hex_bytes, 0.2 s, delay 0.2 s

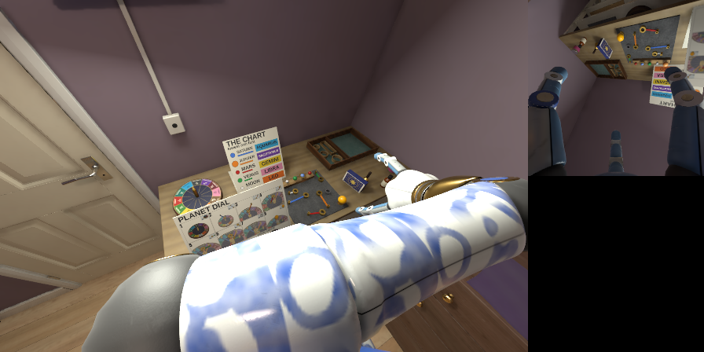R 301 346 255, 22 73 65, -94 -4 35, 142, tips 0 -82 147, 71 41 147, -71 41 147. Base. Camera 809, 0 76 65, 100 0 0

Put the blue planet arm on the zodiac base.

7FC80182980281F88E0008008008008008008008008008007FF7FF802
